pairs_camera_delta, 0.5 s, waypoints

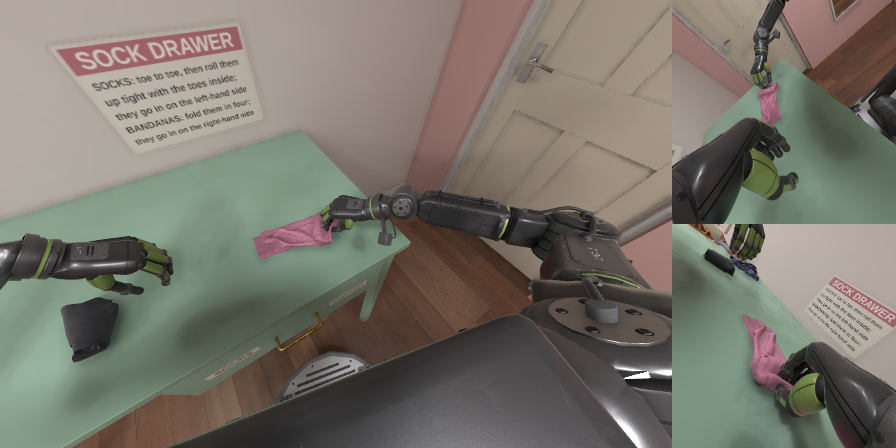R -11 13 647, -36 49 79, -89 -43 -15, 4, tips 16 42 121, 21 61 124, 4 61 124, -13 60 122, -28 62 109. L -370 120 447, 0 61 80, -87 39 -29, 31, tips 15 -24 124, 21 -70 125, 4 -70 125, -12 -70 122, -28 -73 109. Base. Head -18 52. Camera 723, 0 -61 -79

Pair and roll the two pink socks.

R: position x=-3 y=+0 z=+3 rotation rx=+0.7 ry=-1.8 rz=+1.5 grip=-4 thumb thumb_x=+3 thumb_y=+22 thumb_z=-10 index index_x=-1 index_y=-18 index_z=-6 middle middle_x=+1 middle_y=-10 middle_z=-2 ring ring_x=+0 ring_y=-5 ring_z=+0 little little_x=+0 little_y=-4 little_z=+0 | L: position x=-1 y=+0 z=+0 rotation rx=-0.1 ry=-0.4 rz=-0.5 grip=+1 thumb thumb_x=+0 thumb_y=+0 thumb_z=+0 index index_x=+0 index_y=+0 index_z=+0 middle middle_x=+0 middle_y=+0 middle_z=+0 little little_x=+0 little_y=+0 little_z=+0 | base forward=+0 left=+0 turn_left=+0.0
